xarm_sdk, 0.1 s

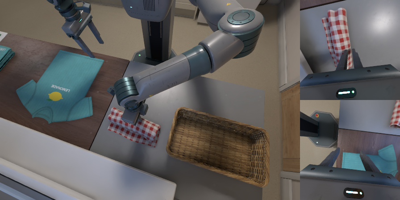R 439 -137 919, 1 14 -99, 100 -2 0, 84. L 681 179 827, -1 0 -100, -100 2 1, 19. Base. Camera 818 319 1437, -34 -19 -92, -32 94 -7
right.set_servo_cartesian([439.0, -136.9, 918.7, 179.7, -7.9, 89.0])
right.set_gripper_position(559)
left.set_servo_cartesian([680.8, 178.5, 827.4, 179.5, 0.0, -90.9])
left.set_gripper_position(128)
base.move(0.0, 0.0, 0.0)

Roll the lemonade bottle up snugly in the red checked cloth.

right.set_servo_cartesian([439.2, -137.0, 918.5, 179.8, -8.0, 89.0])
left.set_servo_cartesian([726.7, 177.6, 831.2, 179.8, 0.0, -90.9])
base.move(0.1, 0.0, 0.0)
